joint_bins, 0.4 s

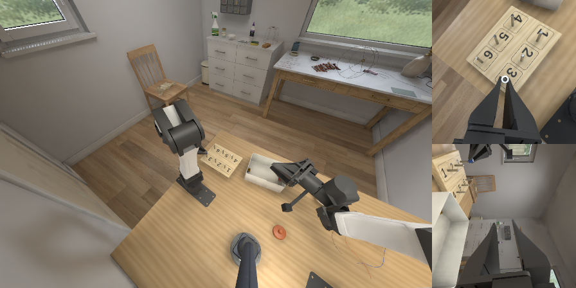R joints 42 7 150 -70 54 81, 259 60 172, 21 98 5, -20 -1 98, 28. L joints -74 -9 142 65 54 38, 206 367 67, 49 -40 -77, -82 -52 -24, 11. Camera -100 49 642, 51 41 -76, 63 -78 0

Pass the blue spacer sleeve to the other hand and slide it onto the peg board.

128 128 128 128 128 128 95 128 134 128 125 129 128 3
